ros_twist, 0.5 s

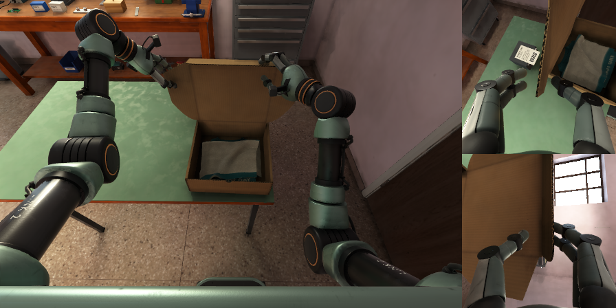R 673 -99 385, 83 52 -19, 19 5 98, 33, tips 0 -25 146, 12 25 147, -12 24 147. L 735 203 316, 36 -49 -79, -91 -37 -18, 39, tips 0 29 145, 12 -27 147, -12 -28 147. Base. Head 0 54. Camera 128 1 732, 58 0 -81, 0 -100 0

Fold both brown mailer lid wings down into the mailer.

right_twist: {linear: {x: -0.023, y: -0.033, z: 0.034}, angular: {x: 0.07, y: 0.26, z: 0.01}}
right_gripper: {position: 0.037}
right_thumb: {thumb_x: 0.000, thumb_y: -0.004, thumb_z: 0.000}
right_index: {index_x: 0.000, index_y: 0.005, index_z: 0.001}
right_middle: {middle_x: 0.000, middle_y: 0.003, middle_z: 0.000}
left_twist: {linear: {x: 0.000, y: 0.000, z: 0.000}, angular: {x: 0.00, y: 0.00, z: 0.00}}
left_gripper: {position: 0.039}
left_thumb: {thumb_x: 0.000, thumb_y: 0.000, thumb_z: 0.000}
left_index: {index_x: 0.000, index_y: 0.000, index_z: 0.000}
left_middle: {middle_x: 0.000, middle_y: 0.000, middle_z: 0.000}
cmd_vel: {linear: {x: 0.000, y: 0.000}, angular: {z: 0.000}}
head: {pan: 0.00, tilt: 0.00}
